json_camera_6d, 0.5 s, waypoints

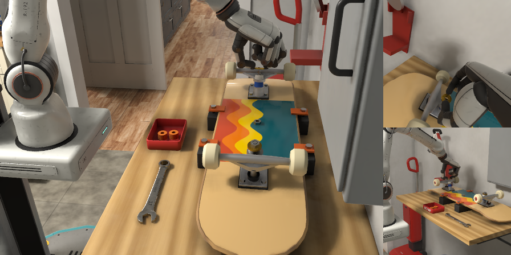R 194 -164 1153, 10 80 60, 98 2 -18, 9, tips 25 44 155, 25 86 157, 9 64 92, -14 60 82, -31 58 74. Base. Camera 573, -4 -87 -50
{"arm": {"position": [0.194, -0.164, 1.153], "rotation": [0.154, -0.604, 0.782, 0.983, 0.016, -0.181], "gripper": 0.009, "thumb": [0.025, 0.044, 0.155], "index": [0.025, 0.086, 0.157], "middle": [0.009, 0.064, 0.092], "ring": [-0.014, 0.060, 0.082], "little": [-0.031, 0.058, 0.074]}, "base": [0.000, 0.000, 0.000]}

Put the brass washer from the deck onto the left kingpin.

{"arm": {"position": [0.194, -0.150, 1.156], "rotation": [0.152, -0.675, 0.722, 0.981, 0.014, -0.194], "gripper": 0.000, "thumb": [0.025, 0.047, 0.154], "index": [0.026, 0.082, 0.154], "middle": [0.009, 0.064, 0.090], "ring": [-0.014, 0.061, 0.080], "little": [-0.030, 0.058, 0.074]}, "base": [0.001, 0.000, 0.000]}
